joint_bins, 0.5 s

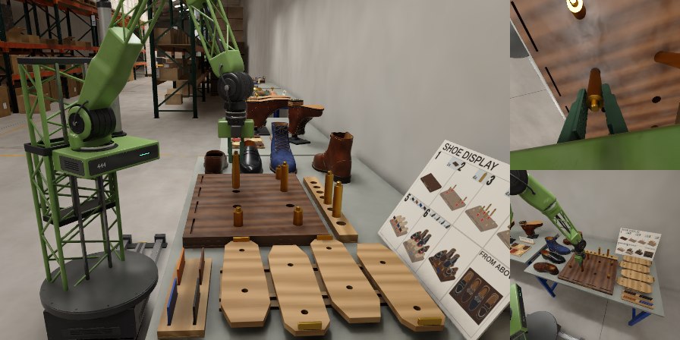R joints -6 32 123 0 25 -121, 695 70 132, 0 0 -100, 80 60 0, 24. Torso joints 595. Base. Camera 1383 -893 467, -51 81 -29, 84 54 1

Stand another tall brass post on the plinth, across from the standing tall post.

128 136 131 128 117 128 39 128 128 128 128
